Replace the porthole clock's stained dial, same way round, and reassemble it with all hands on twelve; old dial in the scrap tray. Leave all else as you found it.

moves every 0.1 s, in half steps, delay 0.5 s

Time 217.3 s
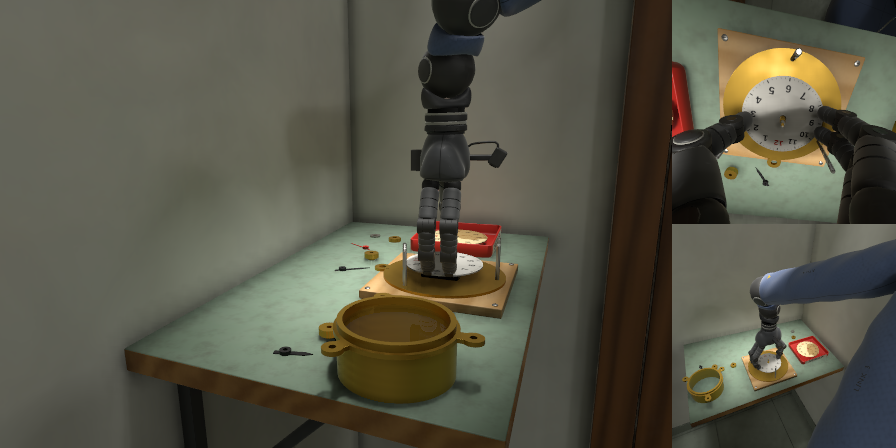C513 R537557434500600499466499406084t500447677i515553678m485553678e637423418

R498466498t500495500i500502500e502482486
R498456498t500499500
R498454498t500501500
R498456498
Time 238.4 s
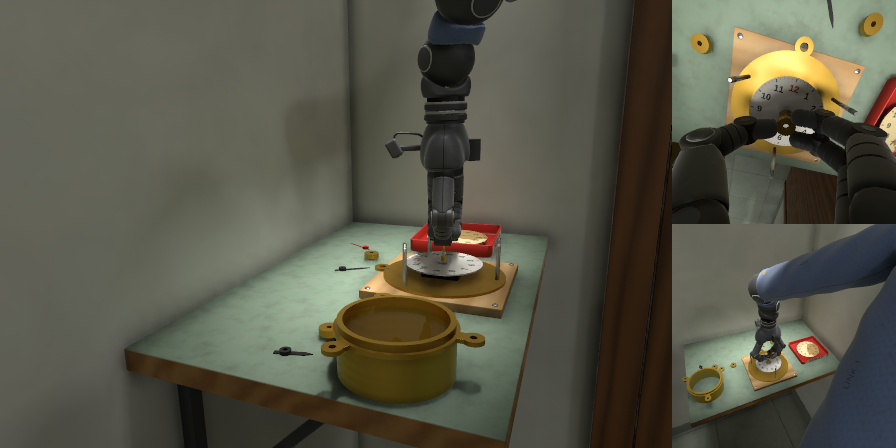C513 R537553433500600500525500597014t500481658i515517660m485518660e634414411

R499508496
R498504498
R498502500
hold
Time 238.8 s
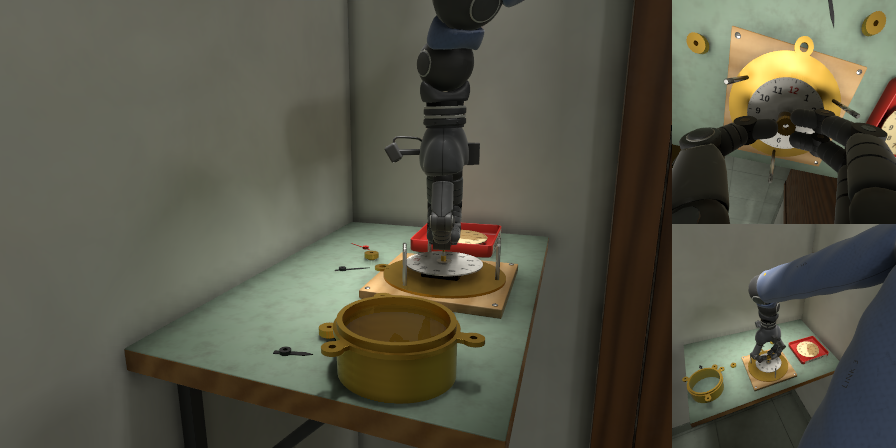C513 R537555434500600500525500597014t500481658i515517660m485518660e634415412

hold
hold
hold
hold
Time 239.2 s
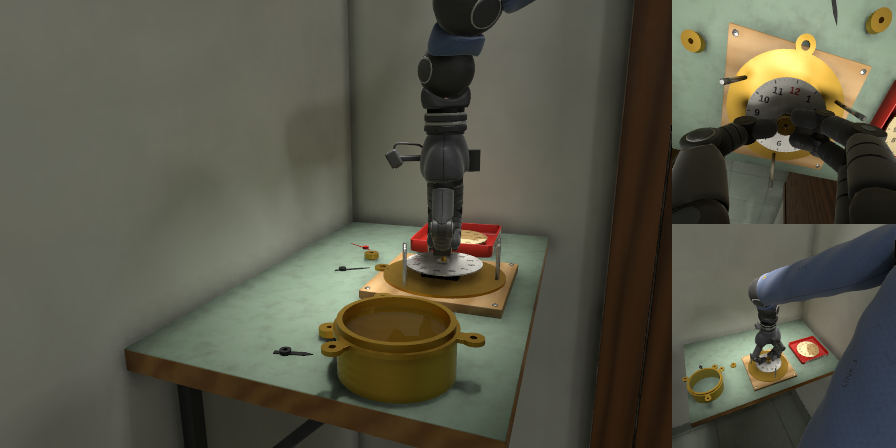C513 R537557434500600500525500597014t500481659i515517660m485517660e633416412

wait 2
R501502496
R501508496
R498510498
R498508498
R498504498
R498502498
hold
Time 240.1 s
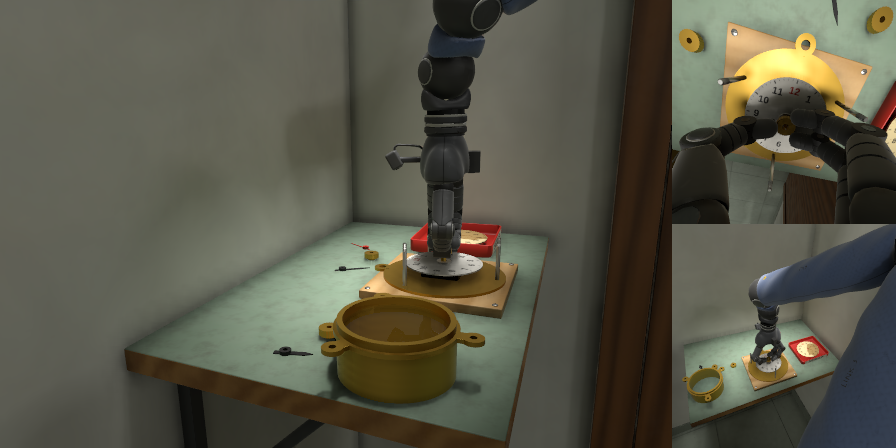C513 R537558434500600500525500597014t500481659i515517660m485517660e633417413

R498498498
hold
hold
R498498498500540500500t500505498i500494497m500494497e505512511
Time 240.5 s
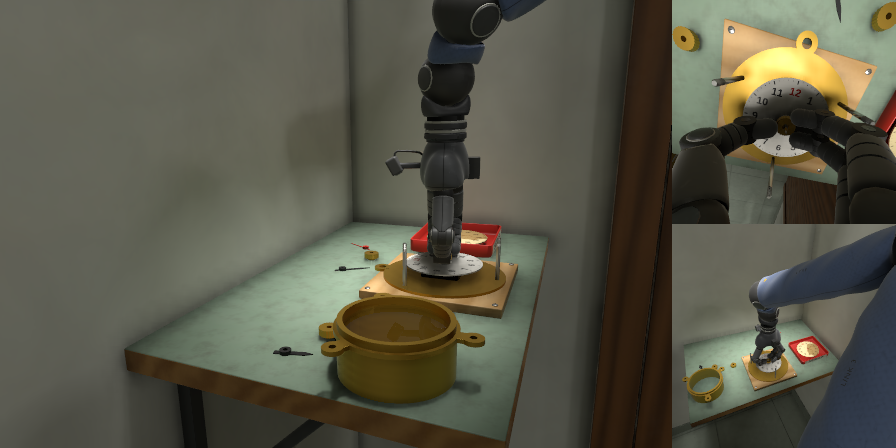C513 R537560434500600500525500597014t500481659i515517660m485518660e633418414

R498498498500582500500t500506497
R498498500500600500500m500493496
R500498500500602500500e515530524
R500498500502602500500
R500498498502600500500
R500498498500602500500e515532524
